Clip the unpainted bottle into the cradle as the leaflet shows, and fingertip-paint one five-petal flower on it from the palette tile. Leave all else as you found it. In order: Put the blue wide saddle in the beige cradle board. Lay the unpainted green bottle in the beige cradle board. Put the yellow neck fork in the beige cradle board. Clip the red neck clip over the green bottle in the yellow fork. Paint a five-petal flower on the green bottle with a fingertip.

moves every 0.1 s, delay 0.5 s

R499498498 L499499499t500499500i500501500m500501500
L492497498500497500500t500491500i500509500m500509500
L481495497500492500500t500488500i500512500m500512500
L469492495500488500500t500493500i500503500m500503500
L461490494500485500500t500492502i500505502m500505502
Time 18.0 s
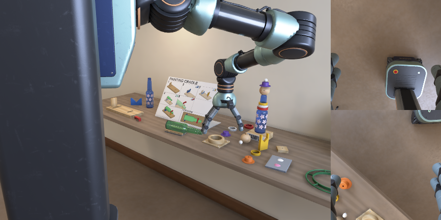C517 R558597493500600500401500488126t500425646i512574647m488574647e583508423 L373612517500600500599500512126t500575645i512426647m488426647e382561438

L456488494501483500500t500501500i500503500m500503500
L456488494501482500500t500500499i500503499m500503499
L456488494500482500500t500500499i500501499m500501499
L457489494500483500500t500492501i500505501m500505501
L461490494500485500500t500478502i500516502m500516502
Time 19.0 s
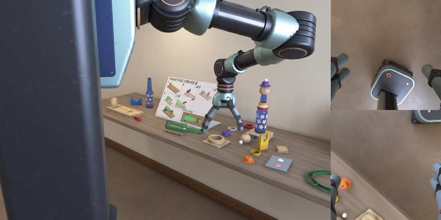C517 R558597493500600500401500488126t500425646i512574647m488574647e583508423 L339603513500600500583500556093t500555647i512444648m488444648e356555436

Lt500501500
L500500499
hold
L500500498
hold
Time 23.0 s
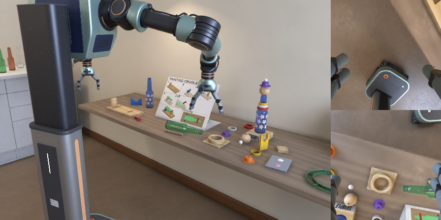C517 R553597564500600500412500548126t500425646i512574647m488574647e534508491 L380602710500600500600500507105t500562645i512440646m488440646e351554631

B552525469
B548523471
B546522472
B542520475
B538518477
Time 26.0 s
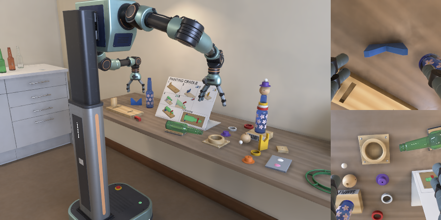C517 R565597594500600500429500570126t500425646i512574647m488574647e526508531 L445624770499600500598501480105t500562645i512440646m488440646e395560708

hold
hold
hold
L499512503
L499526505500501499500
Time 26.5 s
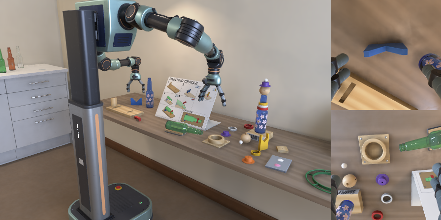C517 R565597594500600500429500570126t500425646i512574647m488574647e526508531 L445623770500600500598500480105t500562645i512440646m488440646e395560708

L500534504
L500535503
L499530501
L499521500
L499510500
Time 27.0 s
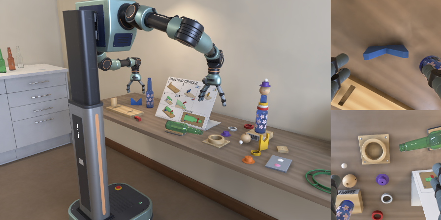C517 R565597594500600500429500570126t500425646i512574647m488574647e526508531 L445631771500600500598500479105t500562645i512440646m488440646e397560709

hold
hold
hold
Lt500491500i500509500m500509500
Lt500487500i500513500m500513500
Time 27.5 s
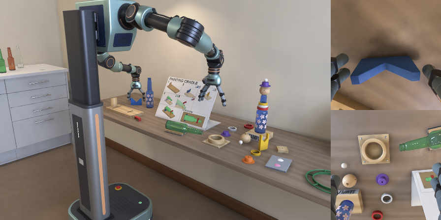C517 R565597594500600500429500570126t500425646i512574647m488574647e526508531 L445643772500600500598500479105t500562645i512440646m488440646e402557711

Li500513500m500513500
Lt500493500i500512500m500512500
Lt500507500i500506500m500501500
Lt500497501i500505500m500508500
Lt500485501i500510500m500514500
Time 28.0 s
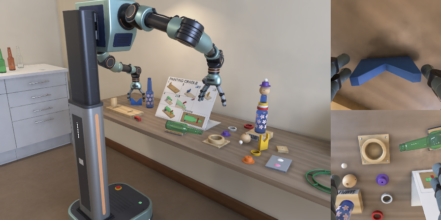C517 R565597594500600500429500570126t500425646i512574647m488574647e526508531 L445643772500600500598500479091t500555646i512447646m488447646e402558711

Lt500475499i500515499m500520499
L499491499t500478499
L499477499t500474497i500514498m500530497
L494468495500502500500i500511498m500534496
L485466487499505500500t500475497m500535496
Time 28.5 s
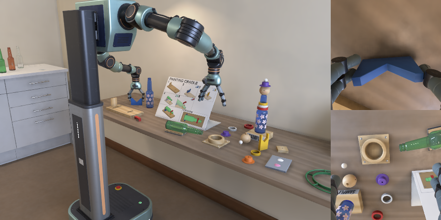C517 R565597594500600500429500570126t500425646i512574647m488574647e526508531 L445642772500600500598500479078t500552646i512462646m488450646e402558711

L480473481499516500500
L481482482500532500500
L482490483500543500500
L482493483499546500500
L480493481499547500500
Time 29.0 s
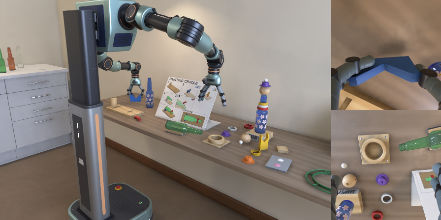C517 R565597594500600500429500570126t500425646i512574647m488574647e526508531 L443631770500600500597500475067t500548646i512479644m488448646e394561707

L478493479500546500500
L477494477500547500500
L475494477500547500500
L477495478499546500500
L479496480499546500500
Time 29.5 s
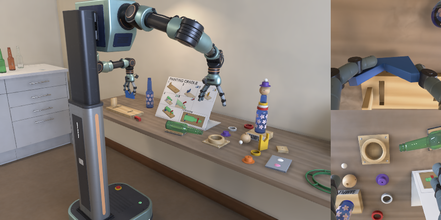C517 R565597594500600500429500570126t500425646i512574647m488574647e526508531 L433625760500600500556500417067t500548646i512480644m488448646e380565700

L481497482500546500500
L482499483500546500500
L482504482500540500500
L479511479499528500500
L482520483499515500500
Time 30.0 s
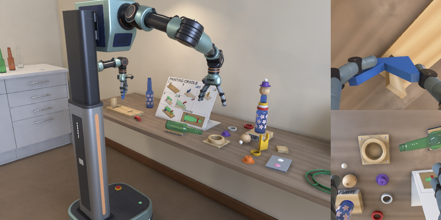C517 R565597594500600500429500570126t500425646i512574647m488574647e526508531 L421622748500600500473500404067t500548646i512480644m488448646e364564694

L490529491500506500500
L497526497
L500513500
hold
L499499500500500500500
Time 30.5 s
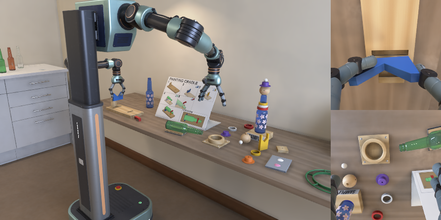C517 R565597594500600500429500570126t500425646i512574647m488574647e526508531 L412627739500600499423500436067t500548646i512480644m488448646e352561687

hold
L498500499
L497502500501500500500
L497504500
L497505500501500500500
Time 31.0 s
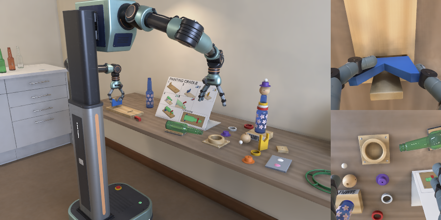C517 R565597594500600500429500570126t500425646i512574647m488574647e526509531 L411634738500600499422500437067t500548646i512480644m488448646e354563685

L498504500
L499505500
L499505500
L499505500
L499504500
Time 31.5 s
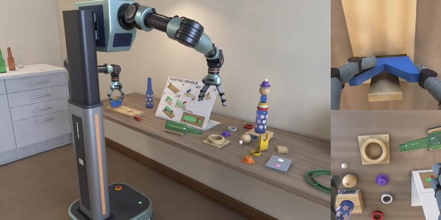C517 R565597594500600500429500570126t500425646i512574647m488574647e526509531 L411635738500600501422500437067t500548646i512480644m488448646e354563684

L499505500
L499506499
L499505499
L498505500
L498505500
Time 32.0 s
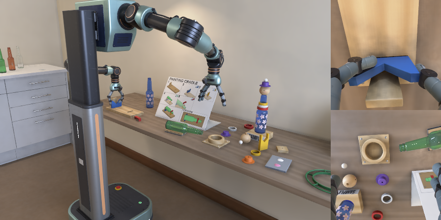C517 R565597594500600500429500570126t500425646i512574647m488574647e526509531 L411638738500600501422500437067t500548646i512480644m488448646e355564683

L499505499
L499506499
L499499500
hold
hold
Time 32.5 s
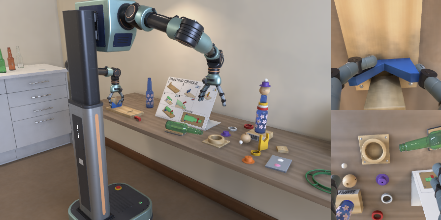C517 R565597594500600500429500570126t500425646i512574647m488574647e526508531 L410641738500600501422500437067t500548646i512480644m488448646e356564683

hold
hold
hold
R494498503t500506500i500494500m500494500 Lt500486499m500522499
R490497507t500512500i500488500m500488500 L499499499t500498500m500504500
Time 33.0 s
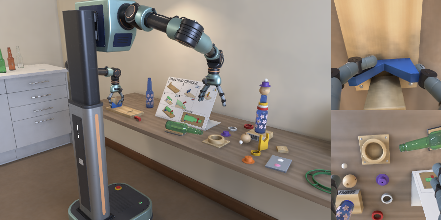C517 R565597594500600500429500570126t500425646i512574647m488574647e526509531 L411641738500600501422500437066t500548646i512480644m488448646e356564683

R487496509t500511500i500489500m500489500 Lt500501500i500499500m500499500
R485495510t500509499i500490499m500490499 Lt500502500i500497500m500498500
R484495511t500507500i500490500m500490500 Lt500503500i500495500m500497500
R483495512t500506500i500489500m500489500 Lt500506500i500490501m500495500
R481495513t500506500i500488500m500488500 Lt500514500i500473502m500487500
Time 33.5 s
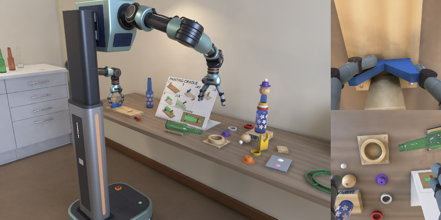C517 R563596595500600500429500570118t500431646i512567647m488567647e526509531 L411641738500600501422500437067t500548646i512480644m488447646e356564683

R480495514t500507500i500489500m500489500 L499497500t500510500i500468503m500490501
R480495514t500507500i500496500m500496500 L499485500t500504500i500474501m500496500
R481495514t500508500i500496500m500496500 L501472499m500504500
R481495513t500508500i500497500m500497500 L514467494500498500500m500506500
R481495514t500501500i500496500m500496500 L529467489500495500500m500506500
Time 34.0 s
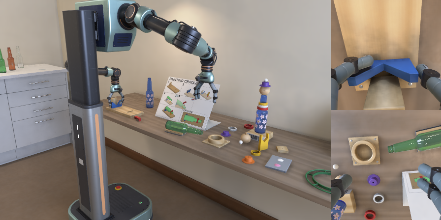C517 R555594602500600500429500570089t500444646i512550647m488550647e523516531 L411640738500600501422500437086t500556646i512467645m488439646e356564683

R482496513t500511499i500487499m500487499 L541477485500491500500
R483496512t500503500i500499500m500499500 L547486482499488500500i500499500
R485496511t500505500i500498500m500498500 L548492480499488500500
R485496511t500498500i500506500m500506500 L548494480500489500500
R486497509i500504500m500504500 L542496483500490500500
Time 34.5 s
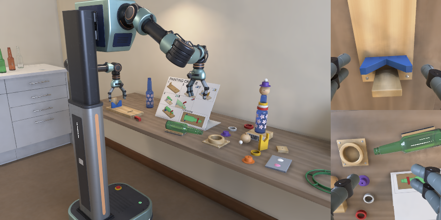C517 R544592610500600500429500570071t500454646i512542647m488542647e517532535 L419626735500600501425501433102t500560646i512442647m488440647e358565682

R488497507 L534497486500492500500
R492497504 L519498491
R496498502 L506499497
R498499500500500499500 L499499500500500499500
hold
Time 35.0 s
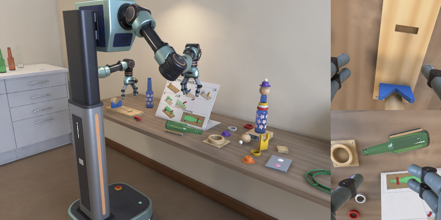C517 R538590615500600500429500570066t500458646i512541647m488541647e509546543 L441623726500600500439500421102t500560646i512441647m488441647e386571670

R499499500
hold
hold
L499500500
R498498500 L498501500
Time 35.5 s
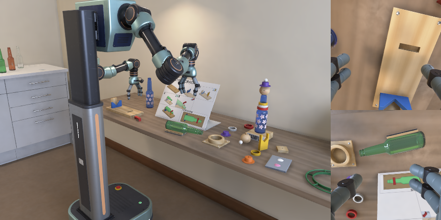C517 R536590617500600500429500570068t500457646i512542647m488542647e507549545 L447623724500600500442500418102t500560646i512441647m488441647e392571667

hold
hold
L499499500
hold
B500498500
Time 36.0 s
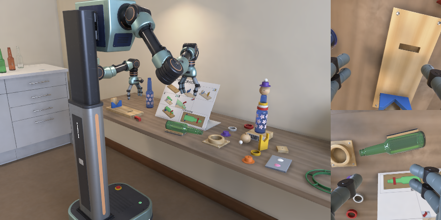C517 R536590617500600500429500570068t500457646i512542647m488542647e507549545 L447623724500600500442500418102t500560646i512441647m488441647e392571667

B499493500
B497485500
B496476500
B495468500
B494460500
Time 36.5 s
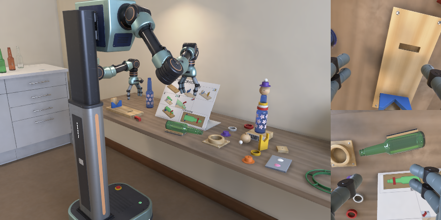C517 R536590617500600500429500570068t500457646i512542647m488542647e507549545 L447623724500600500442500418102t500560646i512441647m488441647e392571667

B493453500
B492448500
B491443500
B490438500
B489434500
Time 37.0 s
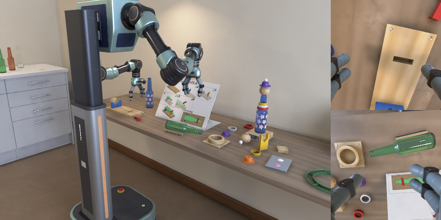C517 R544590606501600500429500570068t500457646i512542647m488542647e515549533 L455623713500600500442500418102t500560646i512441647m488441647e400571655

B489431500
B489429500
B489429500
B488427500
B489431500
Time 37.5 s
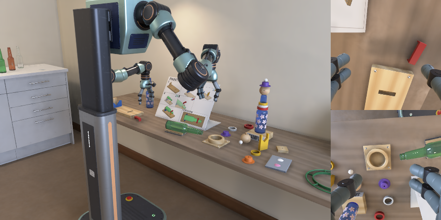C517 R563590580500600500429500570068t500457646i512542647m488542647e534549508 L474623688500600500442500418102t500560646i512441647m488441647e419571630

B489432500
B490437500
B491442500
B491445500
B492451500
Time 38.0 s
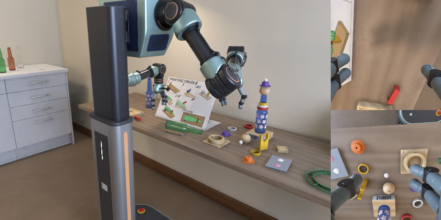C517 R586590549500600500429500570068t500457646i512542647m488542647e557549477 L497623656500600500442500418102t500560646i512441647m488441647e442571599

B493457500
B495465500
B496472500
B497481500
B498489500
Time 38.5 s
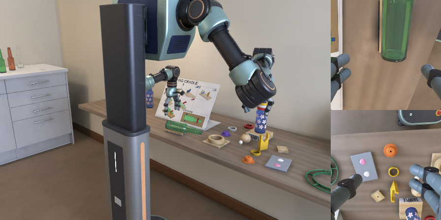C517 R605590524500600500429500570068t500457646i512542647m488542647e576549452 L516623631500600500442500418102t500560646i512441647m488441647e461571574

hold
hold
R498499500
hold
hold
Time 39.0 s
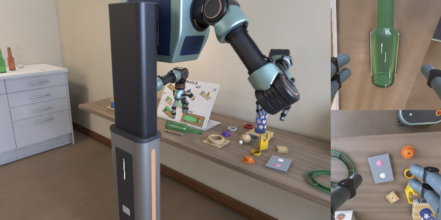C517 R613590513500600500429500570068t500457646i512542647m488542647e584549441 L524623620500600500442500418102t500560646i512441647m488441647e469571563

hold
hold
hold
L503514501500498500500t500498500i500503500m500502500
L506529501500497500500t500490500i500511500m500511500
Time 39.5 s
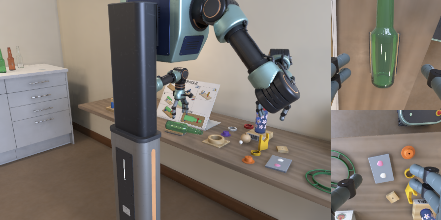C517 R613590513500600500429500570068t500457646i512542647m488542647e584549441 L524623621500600500442500418102t500560646i512441647m488441647e469571563

L505538501t500489500i500512500m500512500
L503540500500499499500t500491500i500505500m500505500
L500534500t500495500i500504500m500504500
L499524500t500501500i500505500m500505500
L499513500t500504500i500502500m500503500
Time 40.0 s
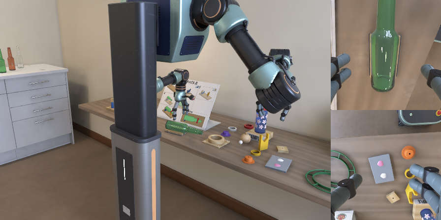C517 R613590513500600500429500570068t500457646i512542647m488542647e584549441 L526631621500600500444500417090t500555646i512448647m488447647e470571564

L499503500t500499499
Lt500491500i500506500m500507500
Lt500497500i500499500m500499500
R500500501500502500500 Lt500498500i500503500m500503500
R508504507500511500500 Lt500492500i500510500m500510500
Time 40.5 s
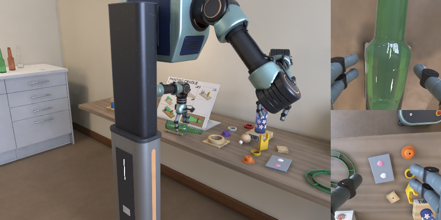C517 R613590513500600500429500570068t500457646i512542647m488542647e584549441 L526645621500600500445500417079t500551646i512454647m488454647e471571566

R516508513500521500500 Lt500490500i500512500m500512500
R524512519500529500500 Lt500489500i500512500m500512500
R528515523500535500500 Li500505500m500500499
R529517526500539499500 Lt500492498i500505499m500506499
R527516526500539499500 Lt500482496i500512497m500513497
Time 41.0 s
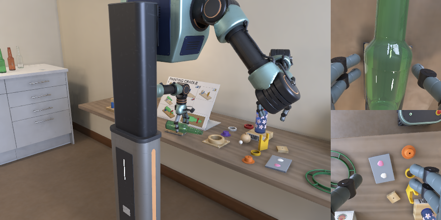C517 R616591515500600500437500577068t500457646i512542647m488542647e583551443 L526645621500600500445500417063t500542646i512461647m488461647e471571566

R523516528500539499500 Lt500475493i500519495m500520496
R518516529500539499500
R512517532500539499500 Lt500475494i500520496m500521496
R506516533500539499500
R499516536500539499500
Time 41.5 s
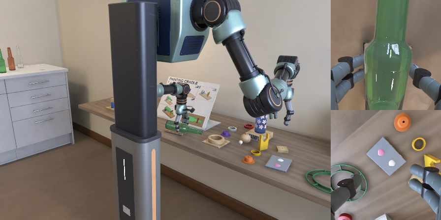C517 R631600528499600500498500600068t500457646i512542647m488542647e582561466 L526645621500600500445500417055t500537645i512465646m488465646e471571566

R495517538500540499500 L499497500
R492517539500539499500 L499485500
R490515537501537499500 L499471500
R490513533501533499500 L499464499
R493510525500526499500 L499466499
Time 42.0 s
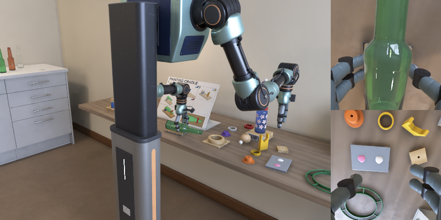C517 R635610546499600500566501576068t500457646i512542647m488542647e580564489 L526645621500600500445500417054t500537645i512466647m488465647e471571566

R495506515500515499500 L500477499
R498501505
R499499499501501500500
hold
hold
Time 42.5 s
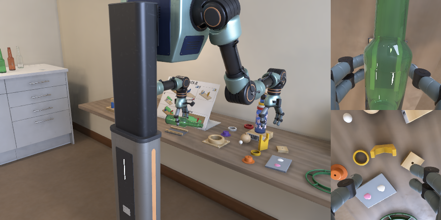C517 R631617563500600499596500527068t500457646i512542647m488542647e575562506 L526630621501600500445501417054t500537645i512466647m488465647e470571564

hold
hold
R497514499
R494530498
R494540497
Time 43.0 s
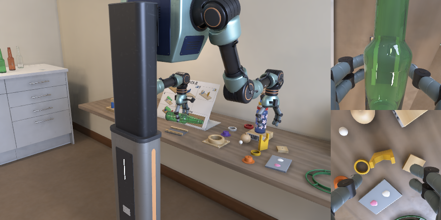C517 R631618564500600500597500525068t500457646i512542647m488542647e575562507 L526630621501600500445500417054t500537645i512466647m488465647e470571564

R497541498
R499534499500499499500
R500523500
R499511499
R499502499
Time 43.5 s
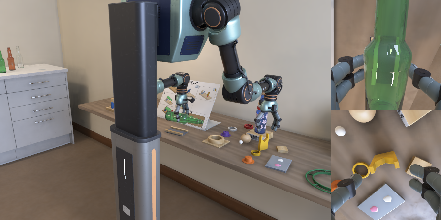C517 R629629563500600500597500525068t500457646i512542647m488542647e573563507 L526630621501600500445500417054t500537645i512466647m488465647e470571564

hold
hold
Rt500508500i500492500m500492500 L499495500
Rt500512500i500488500m500488500 L500493501
Rt500512500i500488500m500488500 L500491502
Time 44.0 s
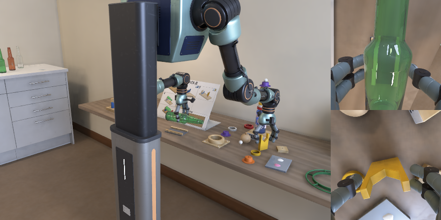C517 R629640563500600500597500526068t500457646i512542647m488542647e574562508 L526630621501600500445500417054t500537645i512466647m488465647e470571564

Rt500512500i500488500m500488500 L500490501
Rt500500499i500500499m500488500 L499490501
Rt500504499i500496499m500498499 L500490501
Rt500514496i500488497m500495498 L500489502
Rt500523493i500481496m500490496 L500488502
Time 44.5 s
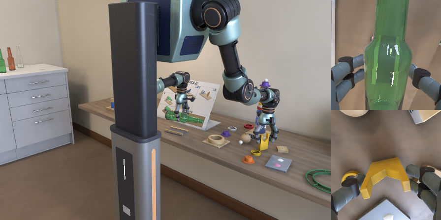C517 R629640563500600500597500526047t500467646i512532647m488531647e574562508 L527627622501600500445500417054t500537645i512466647m488465647e471571564

Rt500524492i500478495m500487496 L499488502500500501500
Rt500523493i500474494m500489497 L499487502
Rt500520493i500471492 L500486502
R499497499t500519494 L500487502
R499485499 L500488502
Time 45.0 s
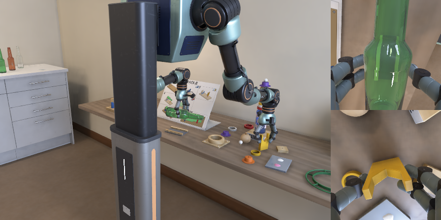C517 R629640563500600500597500526037t500472645i512535647m488518644e574562508 L527622623501600500445500417054t500537645i512466647m488465647e471570565

R499470499 L500488502
R493458497500502500500 L500488502
R486452494500503500500 L499489501
R478452491500505500500 L499490501
R474456489500508501500 L500490501
